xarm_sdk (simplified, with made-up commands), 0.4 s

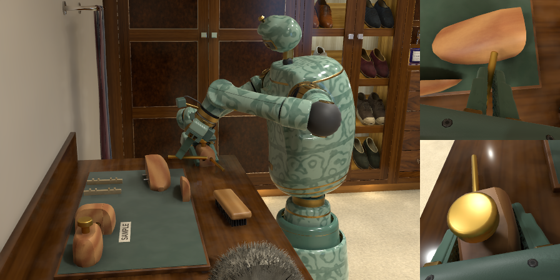R 428 196 17, -21 84 -51, 97 24 -1, 55. L 522 358 95, 53 -13 -83, -24 -97 0, 8. Base. Camera 599 1671 499, -12 -96 -27, -99 12 1
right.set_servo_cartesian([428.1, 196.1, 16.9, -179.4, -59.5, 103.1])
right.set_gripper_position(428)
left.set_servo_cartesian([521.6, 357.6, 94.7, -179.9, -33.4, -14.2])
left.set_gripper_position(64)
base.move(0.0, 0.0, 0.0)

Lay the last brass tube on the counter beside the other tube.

right.set_servo_cartesian([428.2, 196.5, 16.4, -179.6, -59.5, 103.3])
right.set_gripper_position(351)
left.set_servo_cartesian([491.8, 330.7, 94.3, -180.2, -33.4, -32.0])
left.set_gripper_position(2)
base.move(0.0, -0.1, 0.0)
